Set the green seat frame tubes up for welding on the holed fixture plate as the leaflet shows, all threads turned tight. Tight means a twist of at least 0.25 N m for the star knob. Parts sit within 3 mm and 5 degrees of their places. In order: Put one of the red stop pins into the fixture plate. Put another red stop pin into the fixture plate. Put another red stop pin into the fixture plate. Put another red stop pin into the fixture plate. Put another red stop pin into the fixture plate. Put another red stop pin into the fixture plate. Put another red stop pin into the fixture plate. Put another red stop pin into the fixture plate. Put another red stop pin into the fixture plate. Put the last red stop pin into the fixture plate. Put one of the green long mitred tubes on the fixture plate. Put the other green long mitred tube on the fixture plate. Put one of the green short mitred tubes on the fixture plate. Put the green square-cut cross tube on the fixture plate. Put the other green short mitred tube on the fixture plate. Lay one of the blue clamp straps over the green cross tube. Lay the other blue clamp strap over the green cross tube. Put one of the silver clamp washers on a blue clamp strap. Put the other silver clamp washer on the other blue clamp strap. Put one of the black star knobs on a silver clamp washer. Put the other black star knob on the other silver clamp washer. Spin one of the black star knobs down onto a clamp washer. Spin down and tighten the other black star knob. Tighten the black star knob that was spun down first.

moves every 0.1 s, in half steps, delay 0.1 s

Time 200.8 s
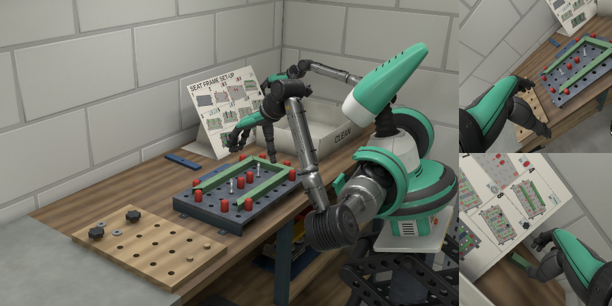C523 R545674804480596521410473535042t515518624i524576626m506575625r490540566l479539559e639644731 L518635561500600500573500432096t515512623i521394624m504394625r487393622l472396602e559654500

R470556519
R482538510
R491520505
R494508502
hold
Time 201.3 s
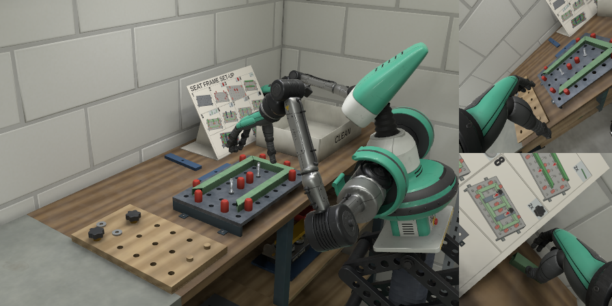C523 R538687809479595522410473535042t515518624i524576626m506575625r490540566l479539559e626651729 L518635561500600500573500432096t515512623i521394624m504394625r487393622l472396602e559654500

R498502501
hold
hold
hold
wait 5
Re499486496
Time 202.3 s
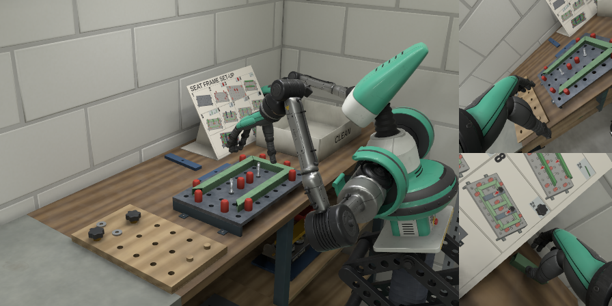C523 R538688809479595522411472535042t515518624i524576626m506575625r490540566l479539559e625651729 L518635561500600500573500432096t515512623i521394624m504394625r487393622l472396602e559654500

hold
Re495486497
Re494486495
Re494484495
hold
